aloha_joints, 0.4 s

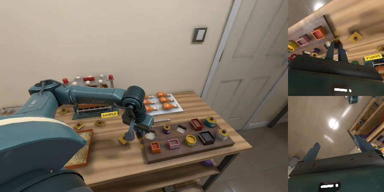R joints 143 81 -111 112 -70 116 -146, 330 -399 330, 0 0 -100, 0 100 0, 110. L joints 68 66 -73 135 -108 92 -104, 352 240 117, 17 3 -99, -16 99 0, 14. Torso joints 338. Base. Head 34 34. Camera 102 50 524, 68 46 -57, 56 -83 0
[1.178, 1.147, -1.269, 2.360, -1.889, 1.605, -1.809, 0.12, 2.493, 1.412, -1.943, 1.948, -1.225, 2.016, -2.553, 1.00, 0.338, 0.000, 0.000, 0.000, 0.599, 0.602]

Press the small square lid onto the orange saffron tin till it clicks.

[1.218, 0.890, -1.299, 2.286, -1.907, 1.676, -1.807, 0.00, 2.494, 1.411, -1.942, 1.948, -1.223, 2.017, -2.552, 1.00, 0.338, 0.000, 0.000, 0.000, 0.599, 0.602]
